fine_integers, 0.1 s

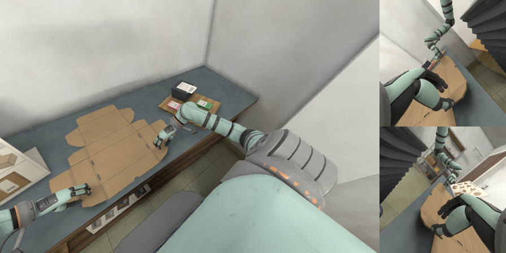R 383 -179 59, 3 30 -95, 9 95 30, 23, tips 13 20 105, 18 56 105, 3 56 105. L 388 152 58, 4 -30 -95, -10 95 -30, 24, tips 12 -19 105, 18 -56 105, 4 -56 105. Base. Camera 99 -53 591, 43 -45 -79, -66 -75 6
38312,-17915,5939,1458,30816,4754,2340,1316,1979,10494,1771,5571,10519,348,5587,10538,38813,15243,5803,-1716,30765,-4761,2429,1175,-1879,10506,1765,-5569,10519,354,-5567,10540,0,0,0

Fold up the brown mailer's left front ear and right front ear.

38322,-16929,7165,1479,30581,6377,709,1515,3679,9994,1769,5560,10566,348,5593,10543,38729,14188,7124,-1719,30493,-6276,678,1575,-3679,10106,1763,-5560,10566,354,-5560,10543,-1,-20,-2
